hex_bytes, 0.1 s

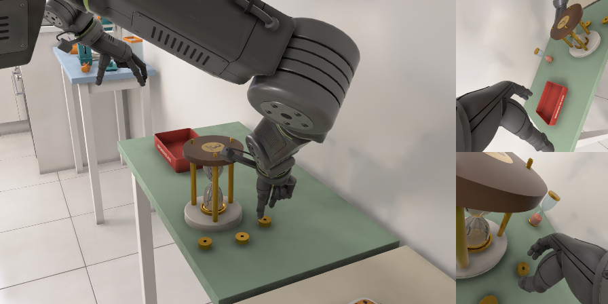R 79 487 783, -13 99 -2, 39 7 92, 41, tips 12 13 104, 20 66 105, 6 67 105, -8 34 52, -18 34 47. L -243 304 1027, -3 95 31, -100 0 -9, 81, tips 13 11 103, 20 -89 104, 5 -89 105, -8 -34 56, -18 -32 50. Base. Camera 533, 0 42 91, 100 -1 0

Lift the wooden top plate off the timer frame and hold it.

8067F27E284888C8AE7D7800800800800800800800800800800800800800800800800800800800800800000800800800800800800800800800800800800800800800800800800
